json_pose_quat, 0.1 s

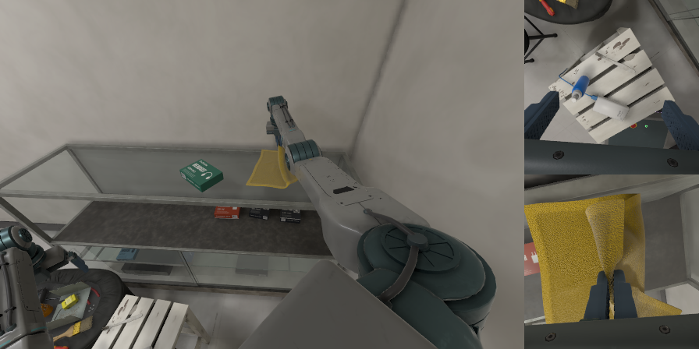R 701 -700 1134, -1 -17 -99, -78 -61 11, 4. L 724 239 991, 0 0 -100, 0 -100 0, 110. Camera 120 -60 1617, 58 -52 -62, -67 -75 0
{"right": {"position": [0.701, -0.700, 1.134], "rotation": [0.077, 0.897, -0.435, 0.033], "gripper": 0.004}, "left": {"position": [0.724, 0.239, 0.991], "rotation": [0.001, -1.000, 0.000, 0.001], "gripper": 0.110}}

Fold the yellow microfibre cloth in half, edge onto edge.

{"right": {"position": [0.742, -0.674, 1.103], "rotation": [0.101, 0.888, -0.440, 0.089], "gripper": 0.000}, "left": {"position": [0.725, 0.239, 0.990], "rotation": [0.001, -1.000, 0.000, 0.000]}}
